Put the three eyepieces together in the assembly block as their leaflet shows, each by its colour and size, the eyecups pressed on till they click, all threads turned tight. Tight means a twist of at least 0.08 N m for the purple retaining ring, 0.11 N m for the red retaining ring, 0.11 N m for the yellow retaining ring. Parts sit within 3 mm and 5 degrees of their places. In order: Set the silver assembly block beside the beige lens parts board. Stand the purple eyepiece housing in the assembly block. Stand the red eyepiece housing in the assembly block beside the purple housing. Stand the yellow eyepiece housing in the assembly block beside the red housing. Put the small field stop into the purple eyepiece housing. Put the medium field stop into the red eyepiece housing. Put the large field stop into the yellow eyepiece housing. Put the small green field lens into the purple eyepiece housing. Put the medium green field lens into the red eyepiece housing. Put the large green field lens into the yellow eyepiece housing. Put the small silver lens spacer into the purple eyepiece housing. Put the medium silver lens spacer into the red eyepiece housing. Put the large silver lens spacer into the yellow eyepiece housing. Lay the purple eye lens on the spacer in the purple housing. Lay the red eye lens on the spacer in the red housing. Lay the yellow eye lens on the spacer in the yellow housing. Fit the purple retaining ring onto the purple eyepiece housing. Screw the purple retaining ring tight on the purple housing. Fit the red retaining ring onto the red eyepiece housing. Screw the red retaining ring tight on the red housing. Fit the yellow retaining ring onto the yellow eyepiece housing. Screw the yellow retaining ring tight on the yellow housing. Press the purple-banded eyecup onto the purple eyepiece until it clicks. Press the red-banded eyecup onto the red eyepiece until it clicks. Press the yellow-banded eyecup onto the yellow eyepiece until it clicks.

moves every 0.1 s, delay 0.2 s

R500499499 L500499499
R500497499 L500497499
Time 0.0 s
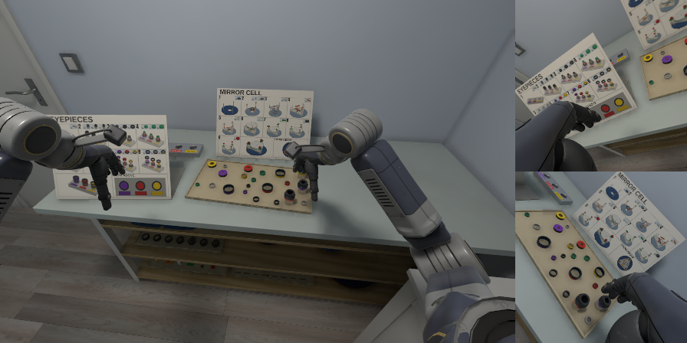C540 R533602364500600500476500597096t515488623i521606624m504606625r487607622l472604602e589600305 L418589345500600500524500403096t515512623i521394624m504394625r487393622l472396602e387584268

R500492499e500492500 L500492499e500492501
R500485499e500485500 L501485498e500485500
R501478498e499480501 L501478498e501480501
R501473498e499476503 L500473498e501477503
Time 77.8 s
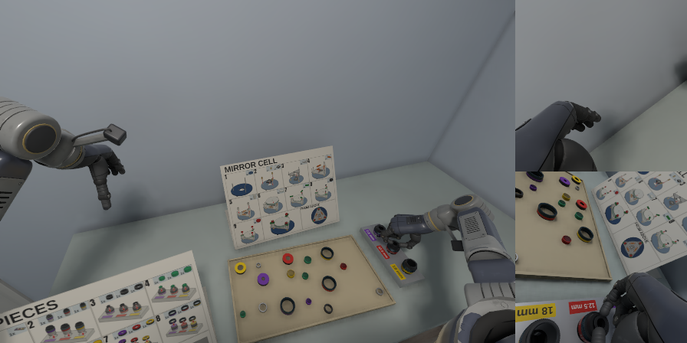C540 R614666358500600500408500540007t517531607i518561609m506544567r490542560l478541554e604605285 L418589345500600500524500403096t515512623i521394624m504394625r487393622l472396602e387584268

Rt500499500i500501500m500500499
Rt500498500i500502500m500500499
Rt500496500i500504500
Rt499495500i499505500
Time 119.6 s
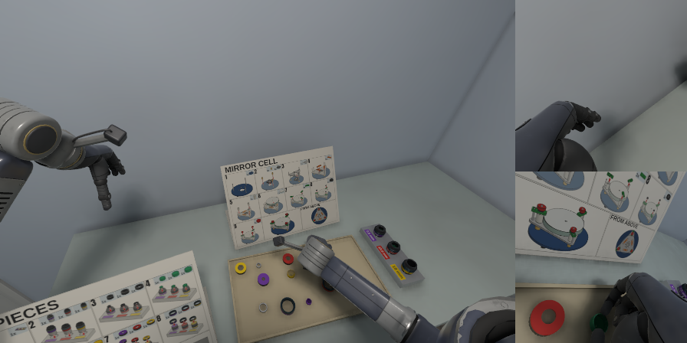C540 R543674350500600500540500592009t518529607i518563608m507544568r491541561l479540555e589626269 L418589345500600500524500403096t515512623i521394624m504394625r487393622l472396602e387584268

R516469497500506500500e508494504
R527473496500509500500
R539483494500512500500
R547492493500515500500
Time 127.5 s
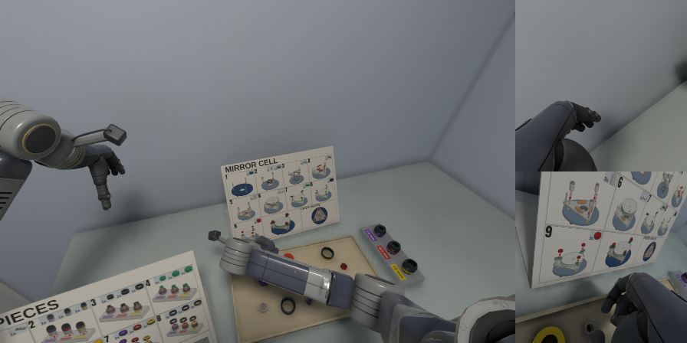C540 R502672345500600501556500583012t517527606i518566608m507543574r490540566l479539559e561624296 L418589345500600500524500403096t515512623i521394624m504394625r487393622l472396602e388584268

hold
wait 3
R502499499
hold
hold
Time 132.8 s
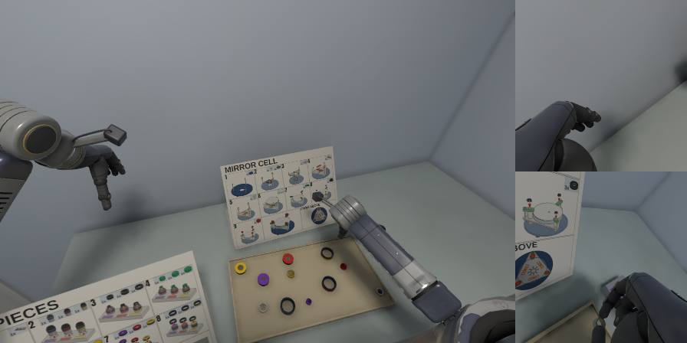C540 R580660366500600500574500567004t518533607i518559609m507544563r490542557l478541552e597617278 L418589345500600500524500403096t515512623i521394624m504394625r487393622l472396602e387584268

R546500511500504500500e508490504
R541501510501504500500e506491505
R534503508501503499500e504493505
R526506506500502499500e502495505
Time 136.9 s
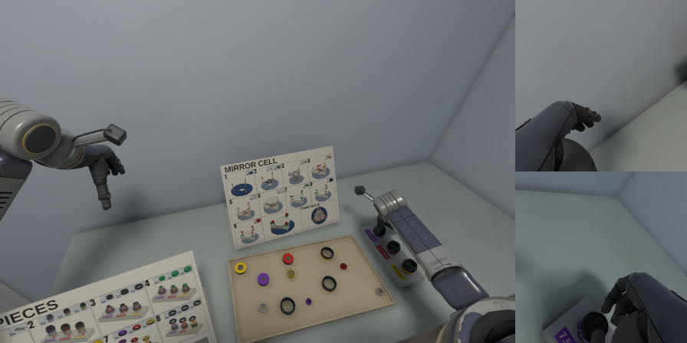C540 R611666375500600500580501560014t517527606i517567608m506544574r490540566l478538559e601612279 L418589345500600500524500403096t515512623i521394624m504394625r487393622l472396602e387584268

R501487491500484500500
R501491490501482500500e510496481
R501494490501481500500
R501495491500481500500
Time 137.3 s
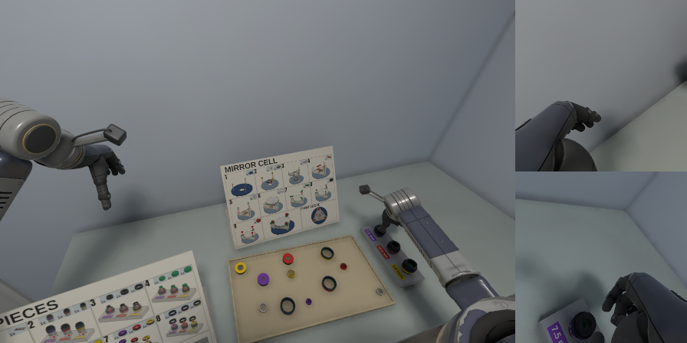C540 R611659372500600500567500575016t517525606i517569608m506544574r490540566l478538559e605611272 L418589345500600500524500403096t515512623i521394624m504394625r487393622l472396602e387584268

R500496491500481500500
R500496490500482500500
R501497490500482500500
R501497490500481500500
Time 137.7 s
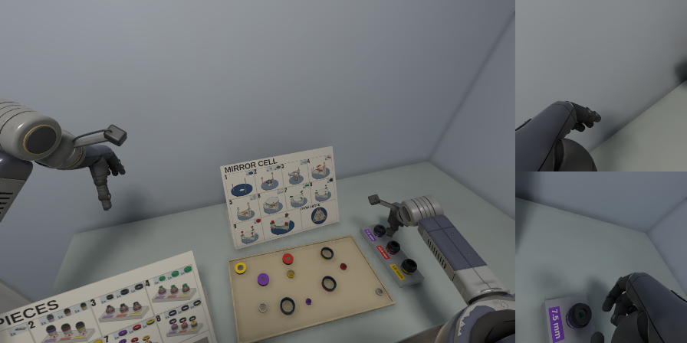C540 R612658368500600500543500591016t517525606i517569608m506544574r490540566l478538559e608610265 L418589345500600500524500403096t515512623i521394624m504394625r487393622l472396602e387584268

R501498490500481501500e508491491
R501498491500482501500e508491492
R501498491500482500500
R501499490500481500500
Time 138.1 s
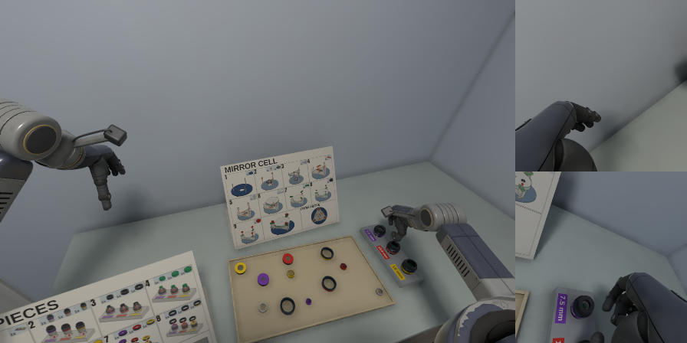C540 R612657365500600500516500599016t517525606i517569608m506544574r490540566l478538559e611607260 L418589345500600500524500403096t515512623i521394624m504394625r487393622l472396602e387584268

R501499490500481500500
R501499490500481500500
R501499490500481500500
R501499490500482500500
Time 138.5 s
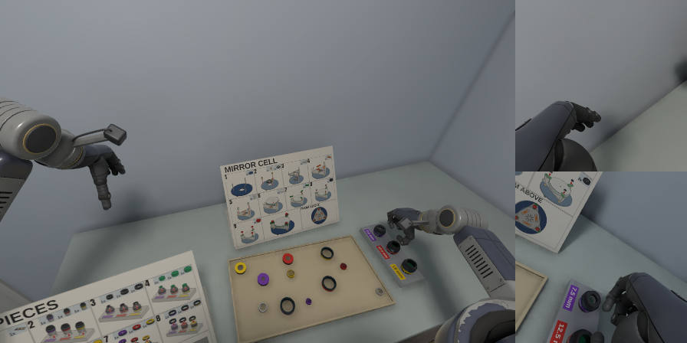C540 R613657361500600500487500599016t517525606i517569608m506544574r490540566l478538559e612605258 L418589345500600500524500403096t515512623i521394624m504394625r487393622l472396602e387584268

R500499491500482500500
R500499490500481500500
R500499490500481500500e503494505
R499499490500481500500
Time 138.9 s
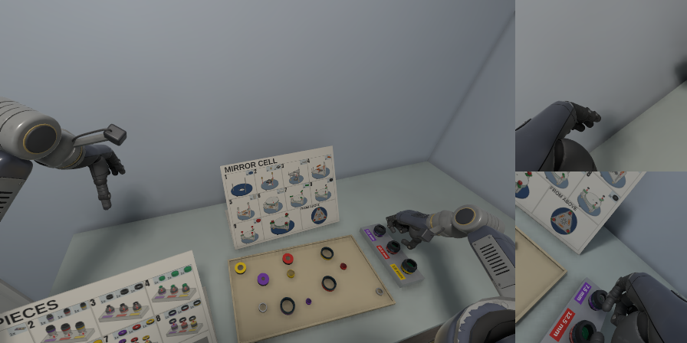C540 R613657357500600500460500592016t517525606i517569608m506544574r490540566l478538559e612604259 L418589345500600500524500403096t515512623i521394624m504394625r487393622l472396602e387584268

R499499489500481500500
R499499489500482500500
R499499489500482500500
R498499488500481500500
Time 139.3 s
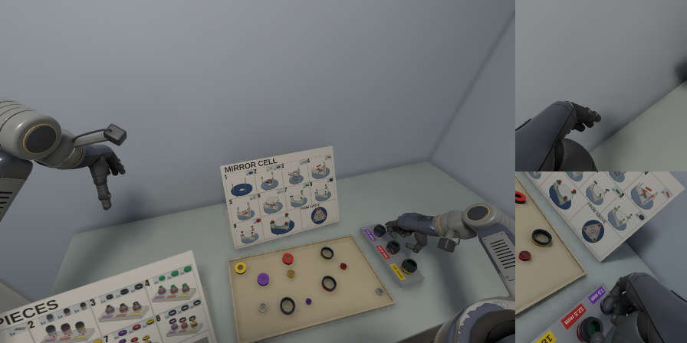C540 R613657353500600500436500577016t517525606i517569608m506544574r490540566l478538559e613602261 L418589345500600500524500403096t515512623i521394624m504394625r487393622l472396602e387584268

R497499488500481500500
R496500487500482500500e503493508
R495500487500482500500
R494499486500482500500
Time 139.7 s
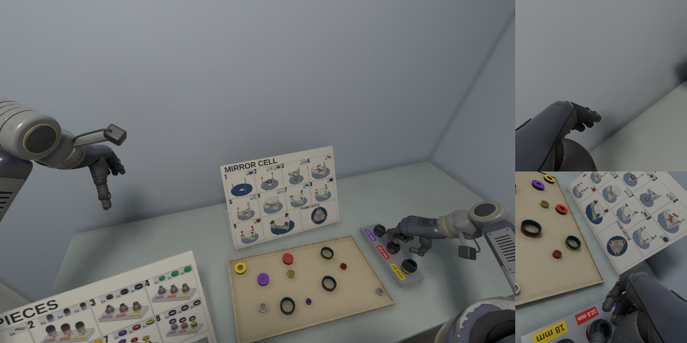C540 R612657348500600500417500556016t517525606i517569608m506544574r490540566l478538559e614600264 L418589345500600500524500403096t515512623i521394624m504394625r487393622l472396602e387584268

R493499485500482500500
R490499483499482500500
R486499481499482500500
R477500475500483500500e501502490
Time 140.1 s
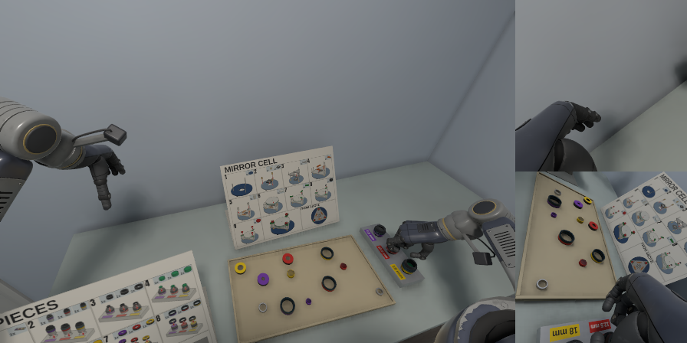C540 R610657342500600500405500530016t517525606i517569608m506544574r490540566l478538559e614599265 L418589345500600500524500403096t515512623i521394624m504394625r487393622l472396602e387584268

R468503470500484500500
R467510471500487500500
R471519475500491500500
R480525484500494500500
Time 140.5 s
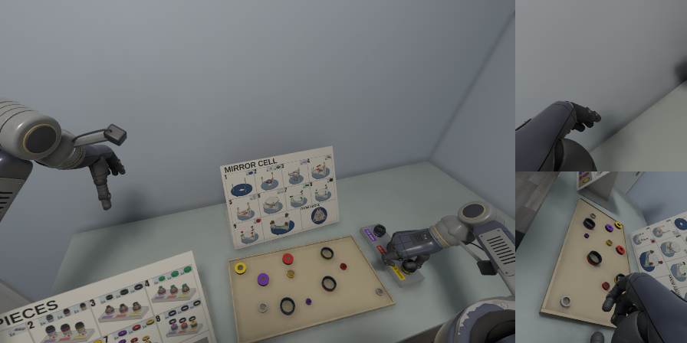C540 R599658331500600500400500505016t517525606i517569608m506544574r490540566l478538559e613603258 L418589345500600500524500403096t515512623i521394624m504394625r487393622l472396602e387584268

R490527492e494509499
R497523496
R499517498
R499508499
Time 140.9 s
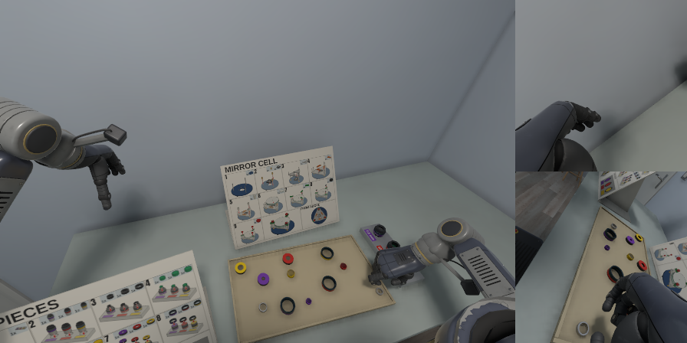C540 R592669325500600500400500498016t517525606i517569608m506544574r490540566l478538559e610608255 L418589345500600500524500403096t515512623i521394624m504394625r487393622l472396602e387584268

R499502499500499500500
R500499499
R500499499500500500500
R500500499
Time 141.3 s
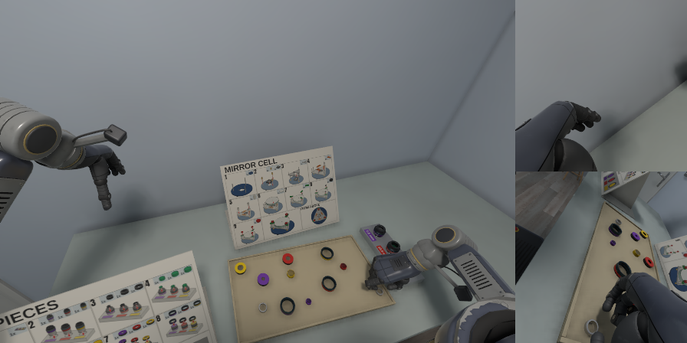C540 R592673325500600500400500497016t517525606i517569608m506544574r490540566l478538559e610609256 L418589345500600500524500403096t515512623i521394624m504394625r487393622l472396602e387584268

R500506499
R500511499
R500512499
R500509499
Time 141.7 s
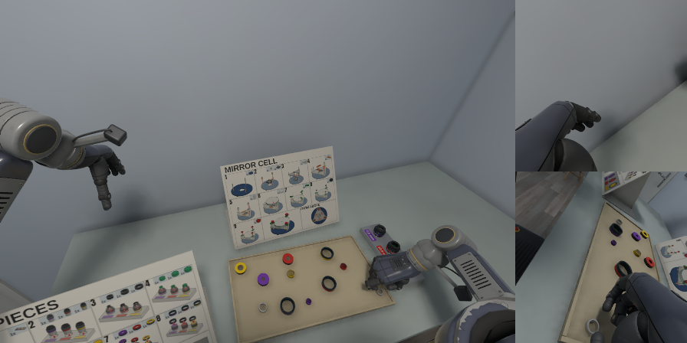C540 R592675325500600500400500497016t517525606i517569608m506544574r490540566l478538559e609610256 L418589345500600500524500403096t515512623i521394624m504394625r487393622l472396602e387584268

hold
R499501499
hold
hold
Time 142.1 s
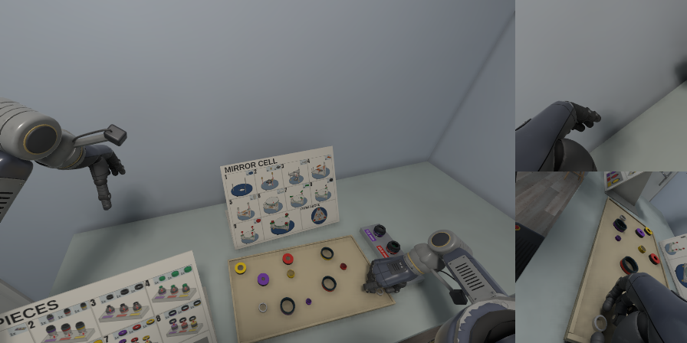C540 R592678325500600500400500497016t517525606i517569608m506544574r490540566l478538559e608610257 L418589345500600500524500403096t515512623i521394624m504394625r487393622l472396602e387584268

Rt500504500i500496500
Rt500505500i500495500
Ri501495500
Ri501495500
Ri500495500
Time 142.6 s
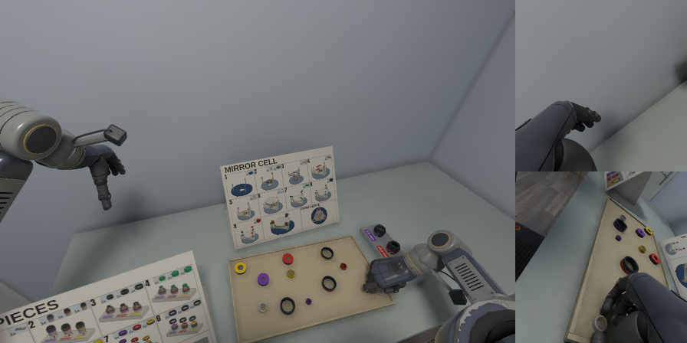C540 R592678325500600500400500497011t517529606i517566608m506543574r490540566l478538559e608610257 L418589345500600500524500403096t515512623i521394624m504394625r487393622l472396602e387584268

Rt500501500i500495500
Rt500502500i500495500
R500499499t501500500i500499500
Rt501502498i501497498m500500499r500500499
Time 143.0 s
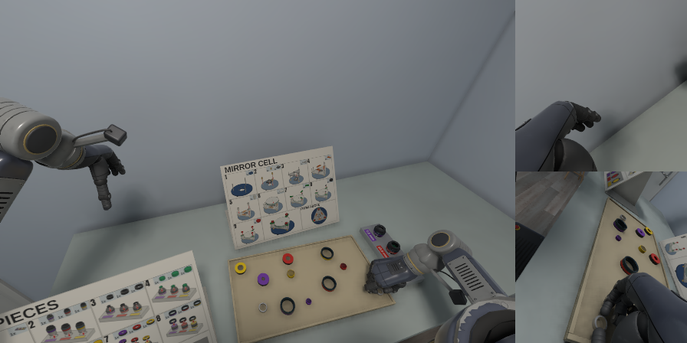C540 R592678325500600500400500497007t517530607i518561608m506543574r490540566l478538559e608610257 L418589345500600500524500403096t515512623i521394624m504394625r487393622l472396602e387584268

Rt501504498i501496497m501500497r500500497l501501498
Rl501501497
Rt500504498i501494497m500500497r500500497
Ri501494498m500500497r500500497l501501498
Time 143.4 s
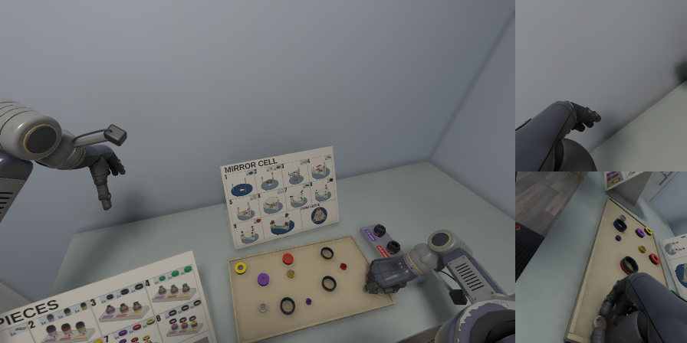C540 R592678325500600500400500497006t518531607i518561608m506543572r490540564l479539558e608610257 L418589345500600500524500403096t515512623i521394624m504394625r487393622l472396602e387584268

Rm500500497r500500497l501500498
Rm500500497r500500497l500500498
R500499499
R500494499t499504498m500500497r500501497l500500498
